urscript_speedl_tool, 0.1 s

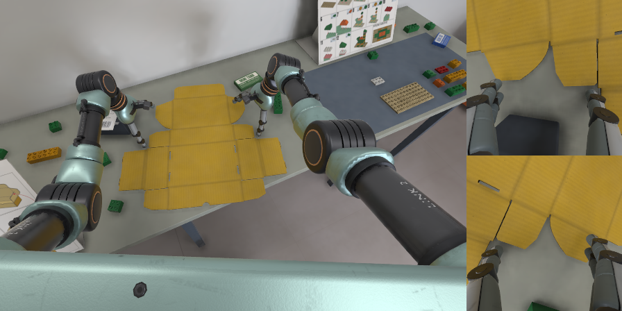R 55 648 540, -36 93 6, -52 -25 82, 126, tips 0 -75 146, 12 74 147, -12 74 147. L -310 651 504, 18 96 22, -2 22 -97, 126, tips 0 75 146, 12 -74 147, -12 -74 147. Base. Head 2 60. Camera 683, 0 87 50, 100 0 0

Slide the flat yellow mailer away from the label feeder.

speedl(in_tool([0.048, -0.023, -0.012, 0.00, 0.00, 0.00]), a=5) # right
rq_move(0) # right
set_thumb([0.000, 0.000, 0.000]) # right
set_index([0.000, 0.000, 0.000]) # right
set_middle([0.000, 0.000, 0.000]) # right
speedl(in_tool([0.056, 0.028, -0.026, 0.00, 0.00, 0.00]), a=5) # left
rq_move(0) # left
set_thumb([0.000, 0.000, 0.000]) # left
set_index([0.000, 0.000, 0.000]) # left
set_middle([0.000, 0.000, 0.000]) # left
set_base([0.000, 0.000, 0.00])
set_head([0.00, 0.00])
